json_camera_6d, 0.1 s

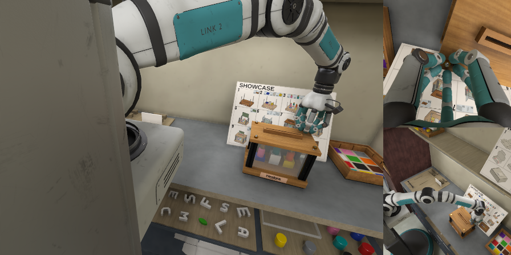R 460 4 712, -6 89 46, -59 -40 70, 21, tips 0 -19 146, 18 -6 146, 11 15 146, -11 15 146, -17 -6 146. Base. Camera 486, 6 -89 -46
{"arm": {"position": [0.460, 0.004, 0.712], "rotation": [-0.802, 0.234, -0.549, -0.594, -0.401, 0.697], "gripper": 0.021, "thumb": [0.000, -0.019, 0.146], "index": [0.018, -0.006, 0.146], "middle": [0.011, 0.015, 0.146], "ring": [-0.011, 0.015, 0.146], "little": [-0.017, -0.006, 0.146]}, "base": [0.000, 0.000, 0.000]}

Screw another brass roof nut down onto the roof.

{"arm": {"position": [0.460, 0.008, 0.714], "rotation": [-0.830, 0.212, -0.516, -0.555, -0.412, 0.723], "gripper": 0.013, "thumb": [0.000, -0.015, 0.146], "index": [0.014, -0.005, 0.146], "middle": [0.008, 0.011, 0.146], "ring": [-0.009, 0.012, 0.146], "little": [-0.014, -0.004, 0.146]}, "base": [0.000, 0.000, 0.000]}
